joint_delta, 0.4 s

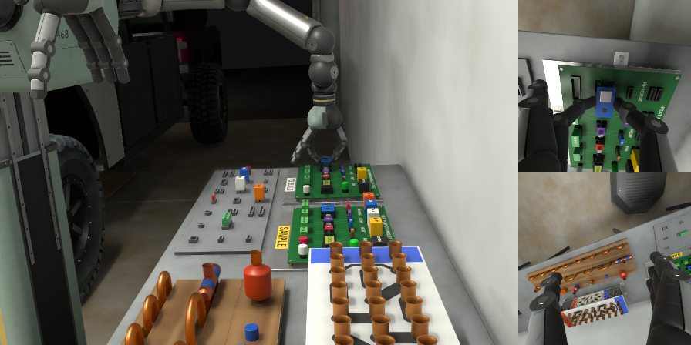R joints 160 58 -143 124 -84 32 51, 404 -358 374, 0 0 -100, 0 100 0, 126, tips 0 -75 145, 23 74 147, 0 74 147, -23 74 147. L joints 95 60 -125 81 -59 6 -52, 511 488 50, 0 1 -100, 96 28 0, 21, tips 0 21 144, 23 -87 141, 0 -18 146, -23 -87 141. Torso joints 759. Base. Camera 928 -999 448, -37 89 -27, 93 37 -6

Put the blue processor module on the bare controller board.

Rt500500500i500500500m500500500r500500500 L500499501503500498504485t500488496i500500500m500518493r500500500 B500500500
